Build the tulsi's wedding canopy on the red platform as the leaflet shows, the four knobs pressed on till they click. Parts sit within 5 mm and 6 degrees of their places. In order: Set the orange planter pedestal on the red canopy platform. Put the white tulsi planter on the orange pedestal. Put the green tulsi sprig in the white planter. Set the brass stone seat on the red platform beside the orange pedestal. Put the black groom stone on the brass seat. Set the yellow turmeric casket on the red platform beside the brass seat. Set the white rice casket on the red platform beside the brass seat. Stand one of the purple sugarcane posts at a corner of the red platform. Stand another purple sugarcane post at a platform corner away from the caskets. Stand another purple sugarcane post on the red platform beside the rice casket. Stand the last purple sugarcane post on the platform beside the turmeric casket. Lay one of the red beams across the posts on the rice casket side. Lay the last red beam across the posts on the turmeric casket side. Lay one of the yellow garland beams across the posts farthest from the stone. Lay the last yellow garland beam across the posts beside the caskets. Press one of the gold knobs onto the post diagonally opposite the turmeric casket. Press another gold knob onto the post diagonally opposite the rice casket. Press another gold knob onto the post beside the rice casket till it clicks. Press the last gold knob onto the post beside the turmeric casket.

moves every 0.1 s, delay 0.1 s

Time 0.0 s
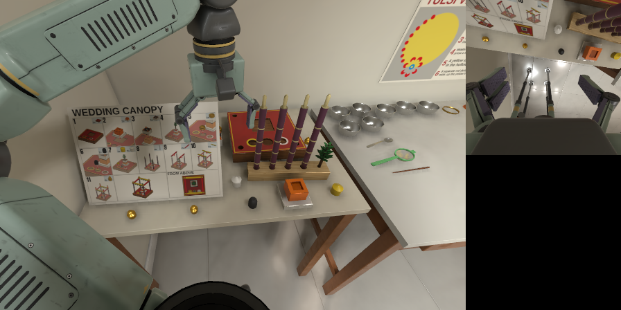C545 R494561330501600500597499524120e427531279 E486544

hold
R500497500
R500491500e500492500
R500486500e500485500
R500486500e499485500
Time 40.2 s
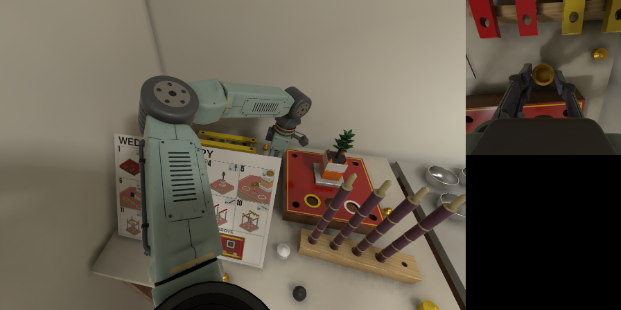C545 R537628375489599504528500596041e471546324 E486544

R517464464e494497497
R524472452e498502500
R529482447e506503503
R538493448
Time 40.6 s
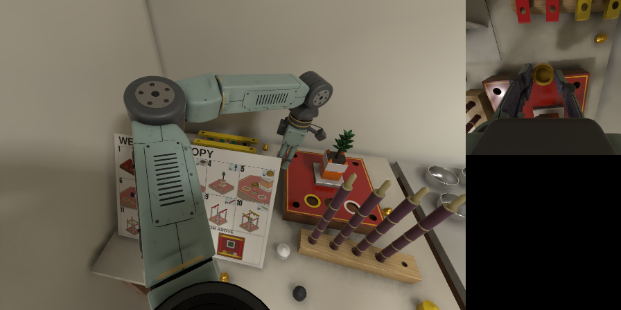C545 R544614362489599504528499596041e468546323 E486544

R545500451
R549508456
R546513464
R541516470
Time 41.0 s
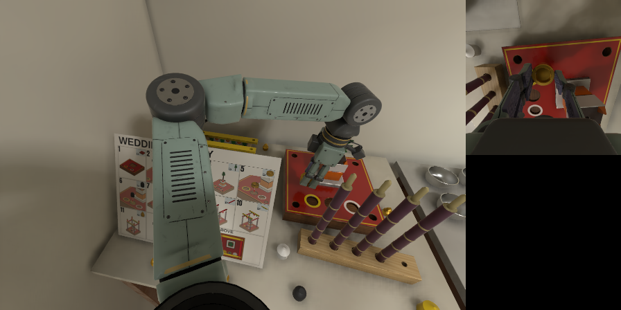C545 R561613342488599504528499596041e479545326 E486544

R534514476
R523511484
R514507491
R507505496
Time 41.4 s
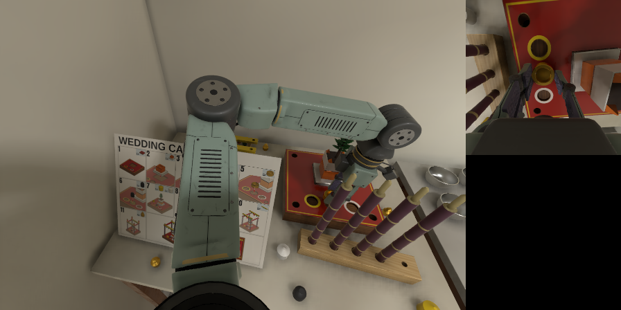C545 R575619331488599504528500596041e493548329 E486544

R503503498
R501501499
hold
hold
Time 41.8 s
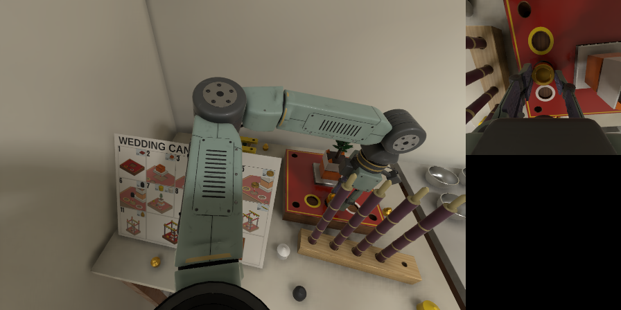C545 R577620330489599503528500596041e494548329 E486544

R500501500
R500503500
R501504500
R501505500
R501505500
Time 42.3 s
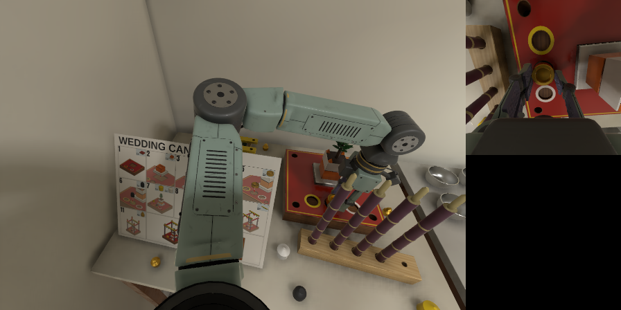C545 R577621330489599503528500596041e495549329 E486544

R500505500
R500505500
R500505500
R500507499
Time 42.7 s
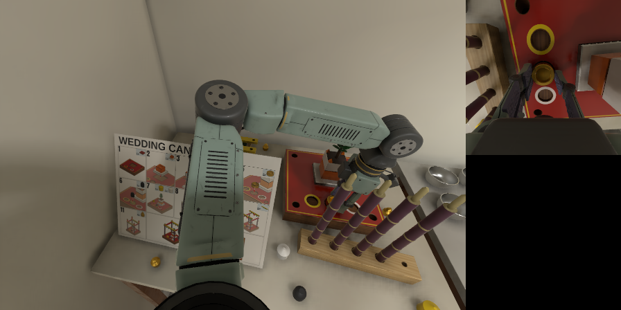C545 R577623330488599503528500596041e495550329 E486544

R500509499
R500500500500500500500
R502498499
hold
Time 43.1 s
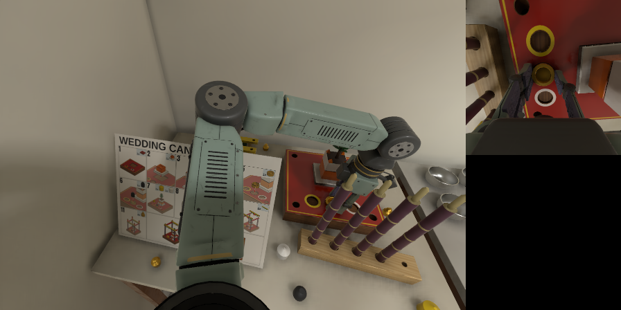C545 R577624330488599504528500596041e495550329 E486544

hold
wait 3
R502494498
R502490498
R501491499
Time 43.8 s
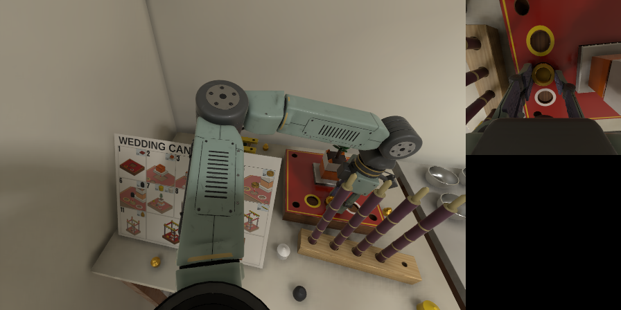C545 R577623330488599504528500596041e495550329 E486544

R500496501
hold
hold
hold
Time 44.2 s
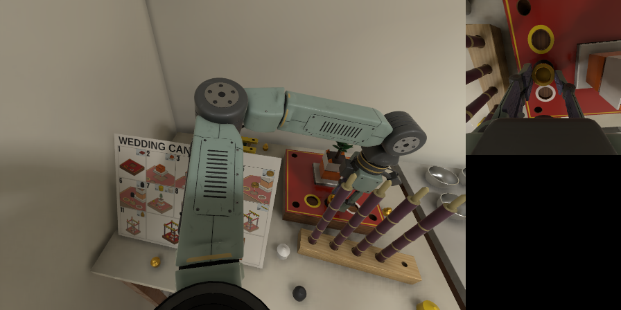C545 R578621330488599504528500596041e495549329 E486544

R499500500
R498501501
R498502502
R499504502
R500505501
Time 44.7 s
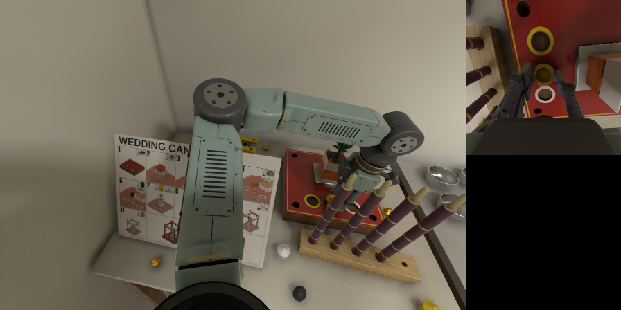C545 R577622330488599504528500596041e494549329 E486544

R500506500
R500506499
R500506499
R500505500
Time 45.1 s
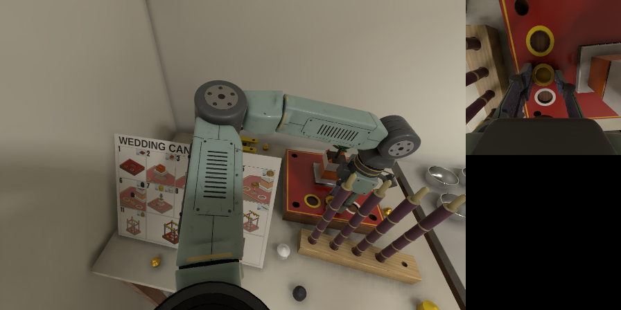C545 R577624330488599504528500596041e495550329 E486544

hold
hold
R500501501
R500500501499500499517
hold
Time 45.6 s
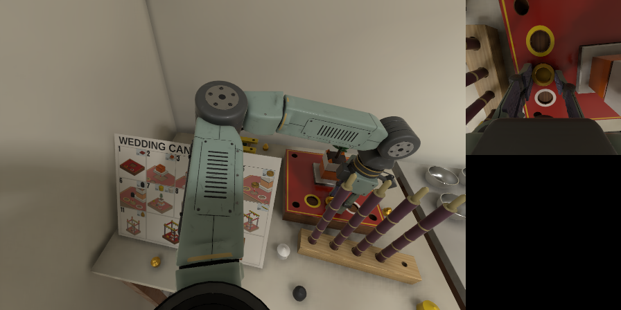C545 R577624330488599504528500596041e495550330 E486544

R500500500500500500500
hold
hold
hold
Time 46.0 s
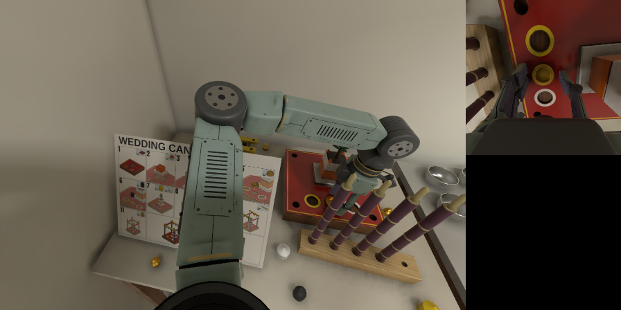C545 R577624330488599503528500596058e495550329 E486544

R500498500
R499491500
R497482500
R490473500
R481468499500500499490
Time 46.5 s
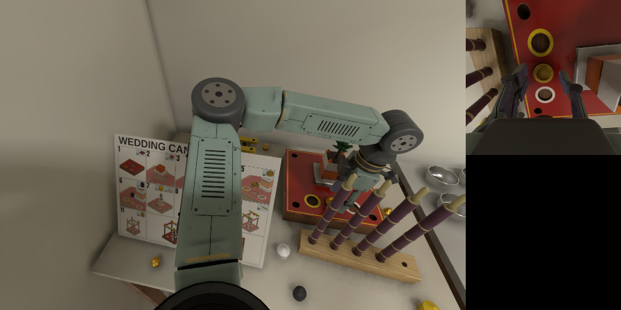C545 R576620330488599503528500596058e494549329 E486544

R469463498499500499500
R459461496e457496492
R452459493e451499490
R449459489499500500500e450494484
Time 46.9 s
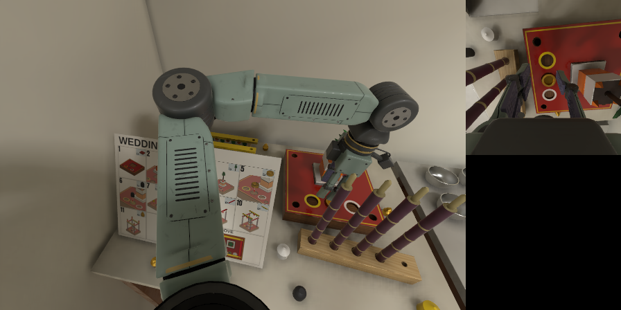C545 R562604329490599503528500596048e481543326 E486544

R451459482
R454459473499500500500
R460463464
R464469457499500500500
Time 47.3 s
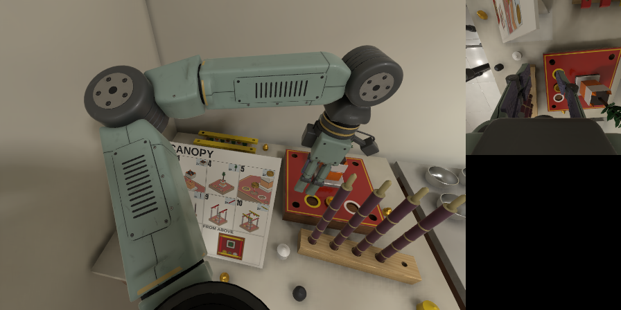C545 R543587320491600503528500596048e461539317 E486544

R469479457
R474487461
R479493468
R484496476
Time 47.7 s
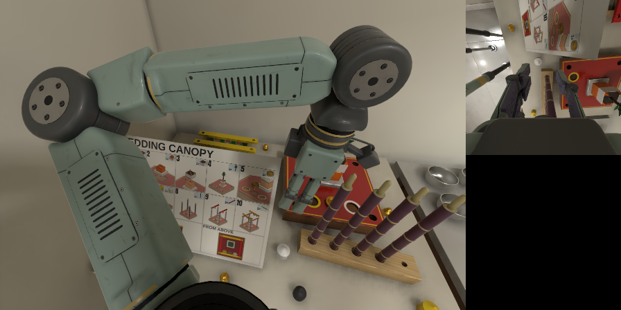C545 R530579304492600503528499596048e448536308 E486544

R492499487
hold
hold
R500500500
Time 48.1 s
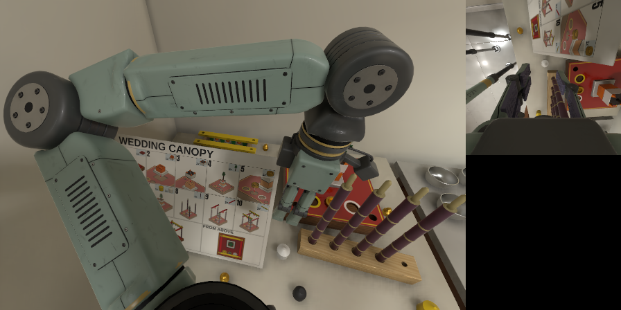C545 R527578299491600502528500596048e444536305 E486544

B499500500
B492500500
B479501501
B464502501
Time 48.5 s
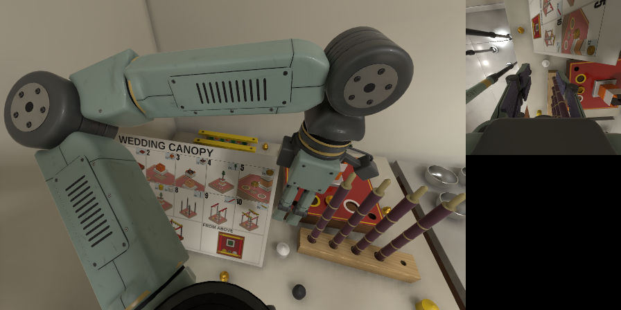C545 R527578299491600502528501596048e445535305 E486544

B450502501
B441502501
B438502501
B440503501
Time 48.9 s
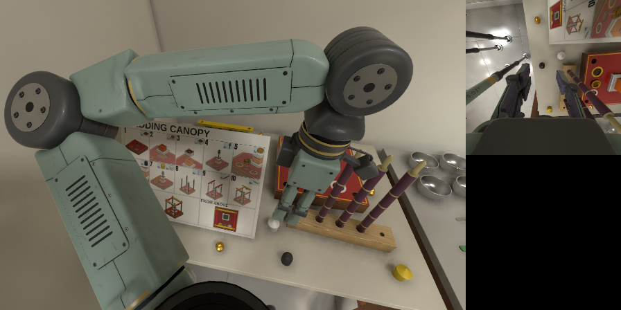C545 R527578299491600502528501596048e444536308 E486544

R500500501500500499500 B445503501
R500500500 B455502501
B467501500
B482500500
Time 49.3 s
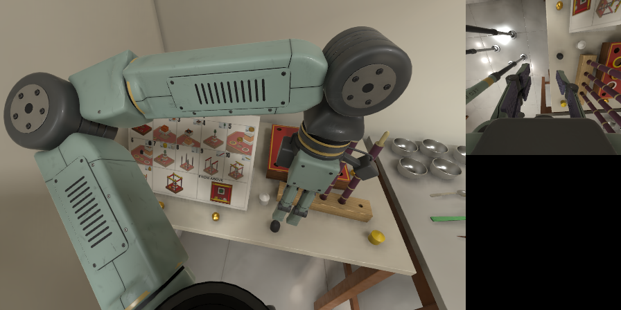C545 R527578299492600502528500596048e444536307 E486544

hold
hold
hold
hold
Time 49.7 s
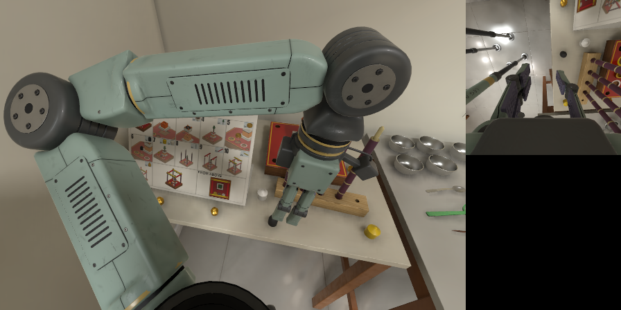C545 R527578299492600502528500596048e444536305 E486544

hold
hold
R502509505
R503518510500500499500
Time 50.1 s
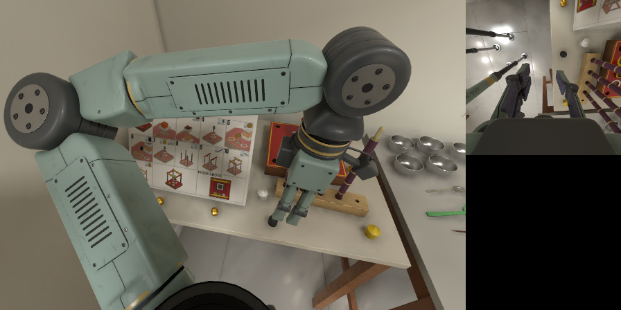C545 R527578299492600502528500596048e444536305 E486544

R505528515
R506534519500500498500
R507541523499500497500
R507547527499500496500
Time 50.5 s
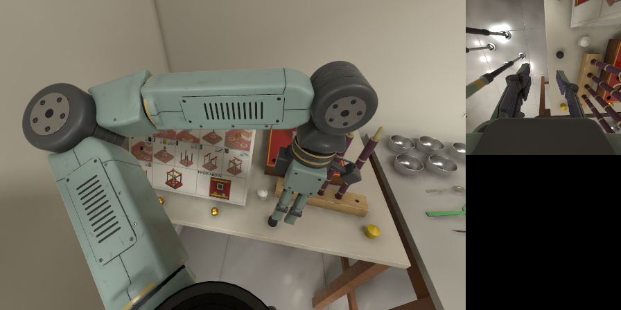C545 R529591306494600502528500596048e444541308 E486544

R507549527500500496500
R506546523500500497500
R505540519500500497500
R504533516
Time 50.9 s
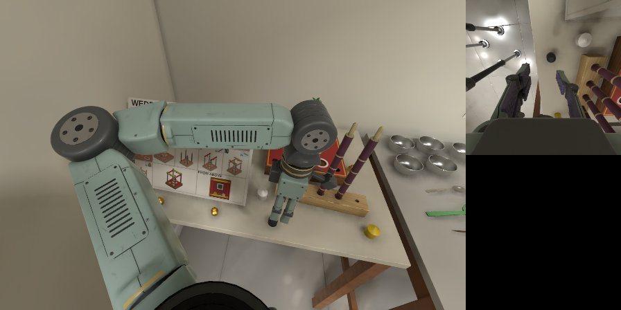C545 R532611316498600500528501596048e443553312 E486544

R503523511
R502514506
R501507503
R500504501500500499500
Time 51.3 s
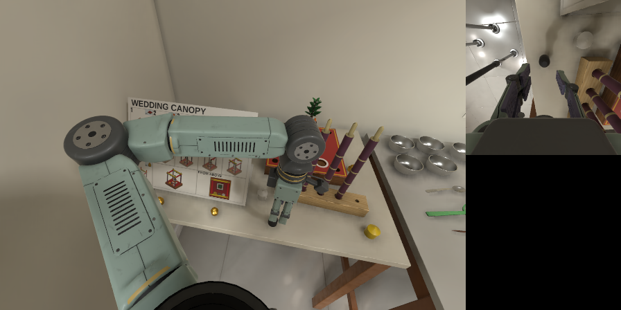C545 R533619320499600500528500596048e444559314 E486544

hold
hold
hold
R499509501
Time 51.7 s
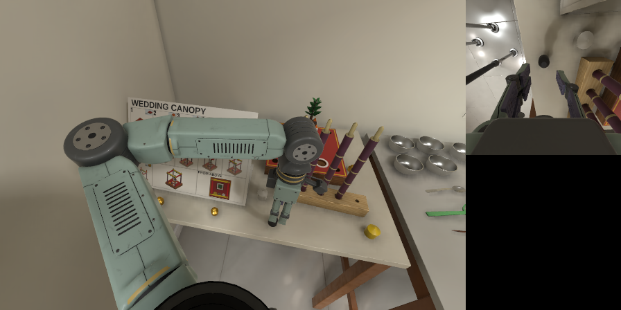C545 R533620320500600500528500596048e443560314 E486544

R499518501
R498522501
R498520501
R498519501
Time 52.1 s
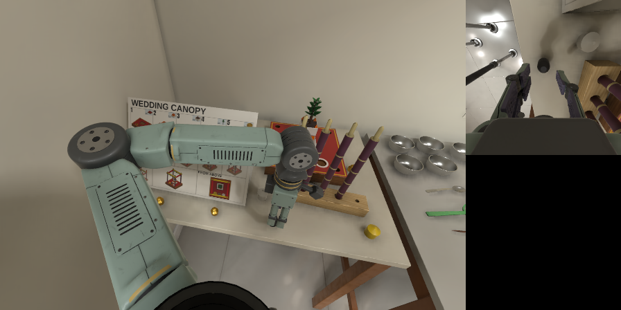C545 R533627321500600500528500596048e443563314 E486544

R498517501
R499514500
R499511500
R499507500
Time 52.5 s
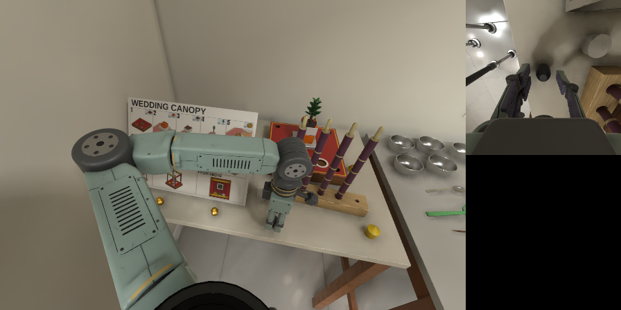C545 R532634321500600500528500596048e442566314 E486544

hold
hold
R501500500500500500471
hold
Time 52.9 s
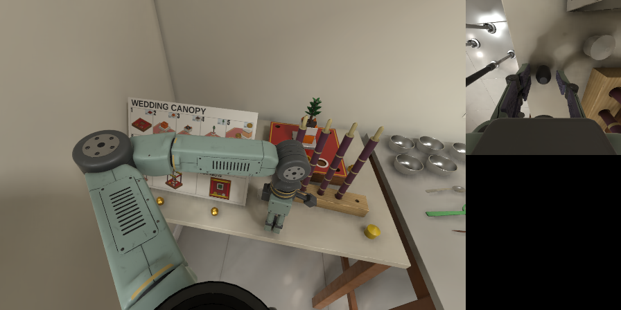C545 R532635321500600500528500596048e442567314 E486544

R500500500
hold
hold
hold
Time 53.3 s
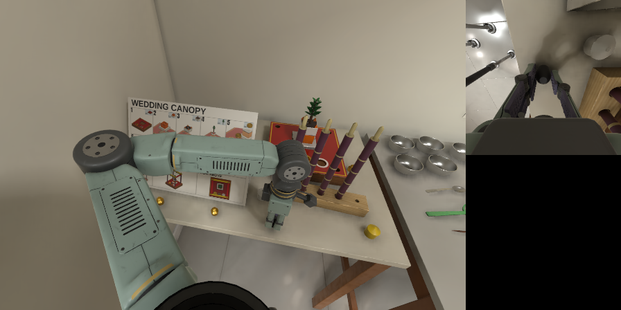C545 R532635321500600500528500596027e442567314 E486544

hold
R500500500500500500492
hold
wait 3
R500491500
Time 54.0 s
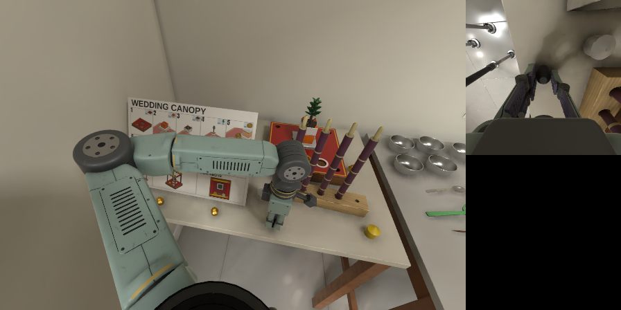C545 R532635321500600500528500596027e442567314 E486544

R500481501
R499471502
R499463504
R499455507e501483497
